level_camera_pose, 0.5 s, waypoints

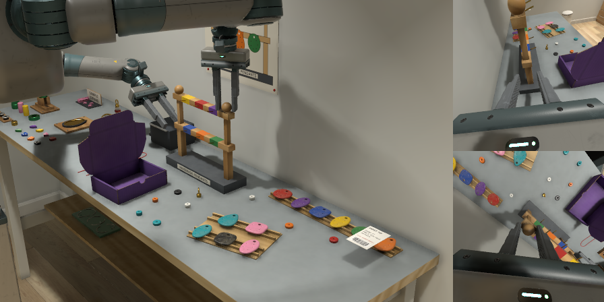R -11 568 1637, 0 100 0, -95 0 30, 37. L -200 699 1864, 56 50 -66, -76 0 -64, 42. Base. Camera 826, -1 40 92, 100 2 0
R497642659500600500405500530037 L450675716556550434424500436042 B500500500

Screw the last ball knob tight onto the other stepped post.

R497642659500600500407501536025
